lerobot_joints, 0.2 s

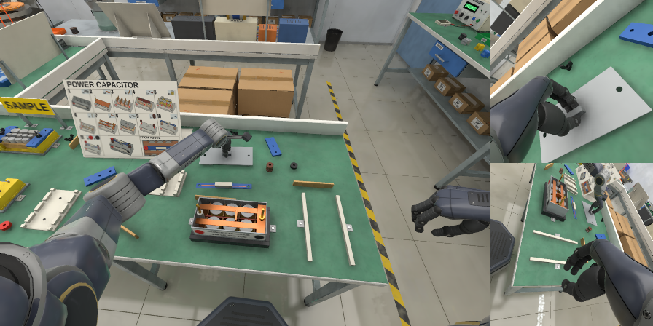R joints 100 74 -76 101 110 -91 -63, 333 -378 207, -1 0 -100, 42 91 0, 15, tips 15 32 124, 24 62 125, 6 62 125, -10 40 66, -21 39 59. L joints 21 58 -71 55 29 -56 43, 675 147 24, 0 0 -100, -100 -8 0, 7, tips 15 -35 124, 23 -56 125, 7 -56 126, -10 -40 60, -21 -39 54. Torso joints 593. Base. Head 6 50. Camera 110 7 649, 64 7 -77, 11 -99 0
{"right_j1.pos": 100.3, "right_j2.pos": 74.2, "right_j3.pos": -76.0, "right_j4.pos": 101.1, "right_j5.pos": 110.4, "right_j6.pos": -90.6, "right_j7.pos": -62.8, "right_grip.pos": 16, "right_thumb_x.pos": 15.1, "right_thumb_y.pos": 31.7, "right_thumb_z.pos": 123.9, "right_index_x.pos": 24.2, "right_index_y.pos": 62.2, "right_index_z.pos": 125.2, "right_middle_x.pos": 6.0, "right_middle_y.pos": 62.1, "right_middle_z.pos": 125.0, "right_ring_x.pos": -9.8, "right_ring_y.pos": 39.8, "right_ring_z.pos": 65.9, "right_little_x.pos": -21.3, "right_little_y.pos": 38.8, "right_little_z.pos": 59.3, "left_j1.pos": 21.0, "left_j2.pos": 57.6, "left_j3.pos": -71.2, "left_j4.pos": 54.7, "left_j5.pos": 29.1, "left_j6.pos": -55.6, "left_j7.pos": 43.1, "left_grip.pos": 7, "left_thumb_x.pos": 15.0, "left_thumb_y.pos": -34.7, "left_thumb_z.pos": 124.4, "left_index_x.pos": 23.3, "left_index_y.pos": -56.4, "left_index_z.pos": 125.3, "left_middle_x.pos": 6.6, "left_middle_y.pos": -56.3, "left_middle_z.pos": 125.8, "left_ring_x.pos": -9.6, "left_ring_y.pos": -40.4, "left_ring_z.pos": 59.5, "left_little_x.pos": -21.0, "left_little_y.pos": -39.3, "left_little_z.pos": 54.1, "t1.pos": 592.6, "forward.pos": 0.0, "left.pos": 0.0, "turn_left.pos": 0.0, "pan.pos": 6.3, "tilt.pos": 50.1}

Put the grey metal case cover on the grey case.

{"right_j1.pos": 100.4, "right_j2.pos": 74.1, "right_j3.pos": -76.0, "right_j4.pos": 101.2, "right_j5.pos": 110.3, "right_j6.pos": -90.6, "right_j7.pos": -62.9, "right_grip.pos": 16, "right_thumb_x.pos": 15.2, "right_thumb_y.pos": 31.8, "right_thumb_z.pos": 123.9, "right_index_x.pos": 24.0, "right_index_y.pos": 62.3, "right_index_z.pos": 124.6, "right_middle_x.pos": 5.9, "right_middle_y.pos": 61.7, "right_middle_z.pos": 124.6, "right_ring_x.pos": -9.8, "right_ring_y.pos": 39.8, "right_ring_z.pos": 65.9, "right_little_x.pos": -20.7, "right_little_y.pos": 38.9, "right_little_z.pos": 58.9, "left_j1.pos": 22.8, "left_j2.pos": 59.2, "left_j3.pos": -71.6, "left_j4.pos": 59.6, "left_j5.pos": 30.1, "left_j6.pos": -59.6, "left_j7.pos": 43.8, "left_grip.pos": 0, "left_thumb_x.pos": 17.0, "left_thumb_y.pos": -56.6, "left_thumb_z.pos": 116.4, "left_index_x.pos": 21.6, "left_index_y.pos": -47.0, "left_index_z.pos": 121.8, "left_middle_x.pos": 5.6, "left_middle_y.pos": -45.1, "left_middle_z.pos": 120.7, "left_ring_x.pos": -9.6, "left_ring_y.pos": -41.4, "left_ring_z.pos": 56.5, "left_little_x.pos": -21.0, "left_little_y.pos": -40.3, "left_little_z.pos": 52.1, "t1.pos": 593.3, "forward.pos": -0.2, "left.pos": 0.2, "turn_left.pos": 0.0, "pan.pos": 6.3, "tilt.pos": 50.1}
